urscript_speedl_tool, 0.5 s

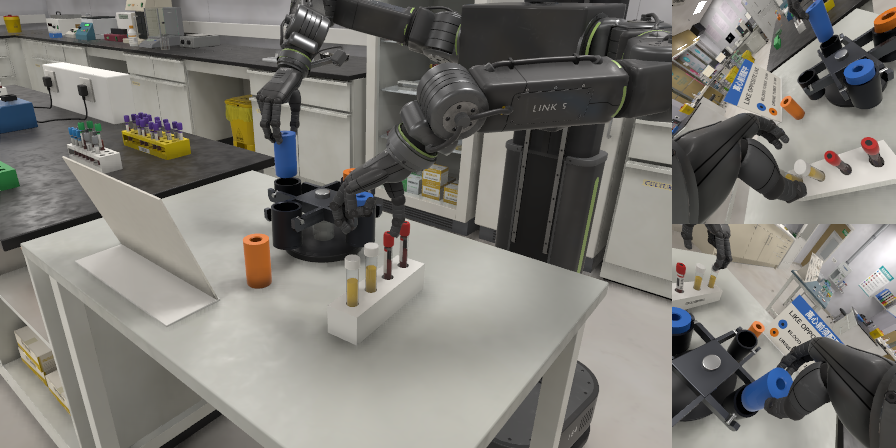R -98 244 945, 0 100 0, -56 0 -83, 35, tips 13 15 105, 20 63 106, 6 63 105, -9 36 47, -18 35 43. L 44 296 647, 0 100 0, 94 0 -33, 53, tips 12 -6 104, 20 -72 105, 6 -72 105, -8 -34 55, -17 -32 50. Base. Camera 1241, -1 41 91, 100 1 0

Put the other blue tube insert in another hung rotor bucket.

speedl(in_tool([0.001, -0.004, 0.046, 0.00, 0.00, 0.00]), a=5) # right
rq_move(190) # right
set_thumb([0.000, 0.000, 0.000]) # right
set_index([0.000, 0.000, 0.000]) # right
set_middle([0.000, 0.000, 0.000]) # right
set_ring([0.000, 0.000, 0.000]) # right
set_little([0.000, 0.000, 0.000]) # right
speedl(in_tool([0.000, 0.000, 0.000, 0.00, 0.00, 0.00]), a=5) # left
rq_move(88) # left
set_thumb([0.000, 0.000, 0.000]) # left
set_index([0.000, 0.000, 0.000]) # left
set_middle([0.000, 0.000, 0.000]) # left
set_ring([0.000, 0.000, 0.000]) # left
set_little([0.000, 0.000, 0.000]) # left
set_base([0.000, 0.000, 0.000])
